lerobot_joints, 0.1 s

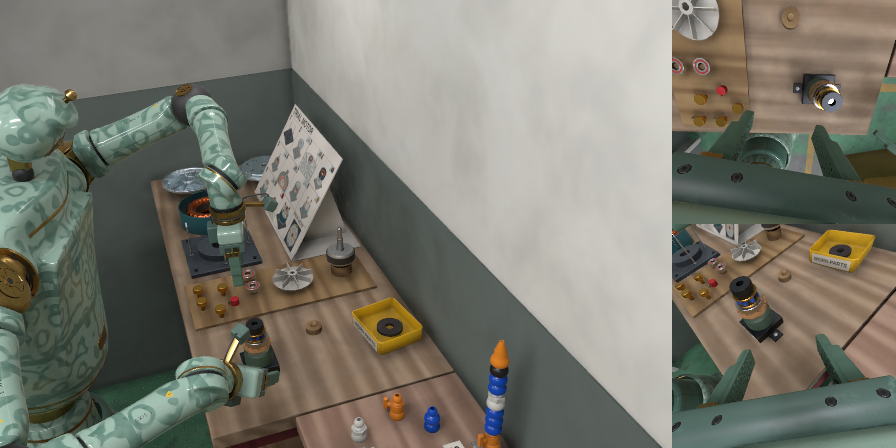R joints 45 67 -46 115 -92 52 -56, 484 -203 104, 30 74 -60, 93 -37 0, 74. L joints 123 13 -105 98 -99 93 -125, 458 9 197, 2 0 -100, 5 -100 0, 70. Torso joints 266. Camera 600 -1172 973, 5 86 -50, 100 -8 -4
{"right_j1.pos": 45.3, "right_j2.pos": 67.2, "right_j3.pos": -46.1, "right_j4.pos": 114.9, "right_j5.pos": -92.0, "right_j6.pos": 52.1, "right_j7.pos": -56.0, "right_grip.pos": 67, "left_j1.pos": 122.9, "left_j2.pos": 12.9, "left_j3.pos": -105.0, "left_j4.pos": 98.0, "left_j5.pos": -98.8, "left_j6.pos": 93.1, "left_j7.pos": -124.8, "left_grip.pos": 64, "t1.pos": 265.7}

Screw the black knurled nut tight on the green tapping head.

{"right_j1.pos": 45.3, "right_j2.pos": 67.2, "right_j3.pos": -46.1, "right_j4.pos": 114.9, "right_j5.pos": -92.1, "right_j6.pos": 52.2, "right_j7.pos": -55.9, "right_grip.pos": 67, "left_j1.pos": 125.2, "left_j2.pos": 19.9, "left_j3.pos": -105.2, "left_j4.pos": 105.6, "left_j5.pos": -98.5, "left_j6.pos": 93.9, "left_j7.pos": -124.7, "left_grip.pos": 64, "t1.pos": 265.7}
